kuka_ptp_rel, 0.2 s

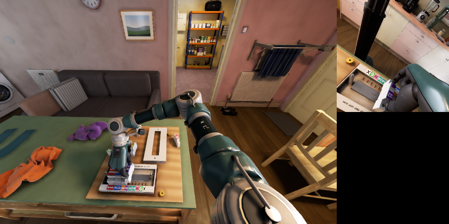R joints 87 36 -106 92 125 -74 -93, 437 -64 932, -4 -5 -100, -76 66 -1, 23, tips 15 20 124, 15 71 125, 7 45 62, -10 43 56, -22 42 51. Torso joints 749. Base. Camera 121 -58 1483, 61 -49 -63, -63 -78 0

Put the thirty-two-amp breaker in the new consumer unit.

PTP_REL {A1 -0.16, A2 -0.47, A3 -0.05, A4 -0.60, A5 0.13, A6 -0.54, A7 -0.10}
GRIP(8.3)
